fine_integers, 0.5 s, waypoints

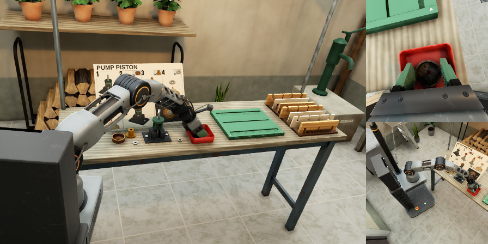R 562 -480 33, 16 -63 -76, -97 -25 0, 56. Base. Camera -586 -261 778, 85 -10 -52, -4 -99 12
56154,-48045,3327,20559,-15895,7649,5585,0,0,0

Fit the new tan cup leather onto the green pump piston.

56101,-48066,4044,20567,-15891,7651,7084,0,0,-1
